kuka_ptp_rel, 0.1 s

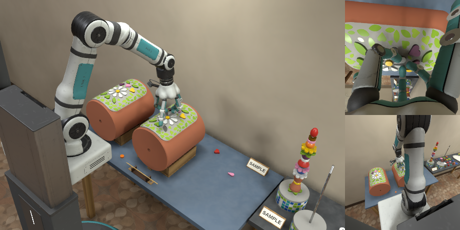R joints 8 14 117 -11 47 49, 522 -96 245, 3 -14 -99, 65 -75 13, 18, tips 0 -16 133, 113 -37 129, 10 14 133, -10 15 132, -112 -37 129. Torso joints 649. Base. Camera -557 -982 1298, 62 50 -61, 65 -76 4

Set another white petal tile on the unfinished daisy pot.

PTP_REL {A1 0.29, A2 0.22, A3 -0.42, A4 0.70, A5 0.80, A6 -0.84}
GRIP(9.3)
SET_middle({middle_x -1.1, middle_y -1.5, middle_z 0.3})
